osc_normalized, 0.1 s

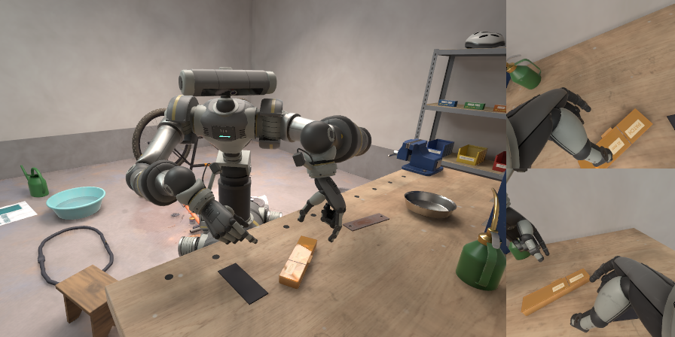R 735 165 78, -32 70 -64, 91 41 -1, 38, tips 13 5 104, 13 73 105, 5 37 63, -8 34 55, -18 33 50. L 737 318 107, 6 -37 -93, -42 -85 31, 44, tips 13 -1 104, 13 -78 105, 5 -37 62, -8 -34 56, -18 -33 50. Camera 1308 238 444, -93 -11 -34, -12 99 2

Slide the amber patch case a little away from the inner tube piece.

[0.015, 0.030, -0.022, -0.020, -0.002, 0.007, 0.06, 0.000, 0.000, 0.000, 0.000, 0.000, 0.000, 0.000, 0.000, 0.000, 0.000, 0.000, 0.000, 0.000, 0.000, 0.000, -0.016, -0.021, -0.028, 0.030, 0.034, 0.051, -0.08, 0.000, 0.000, 0.000, 0.000, 0.000, 0.000, 0.000, 0.000, 0.000, 0.000, 0.000, 0.000, 0.000, 0.000, 0.000]
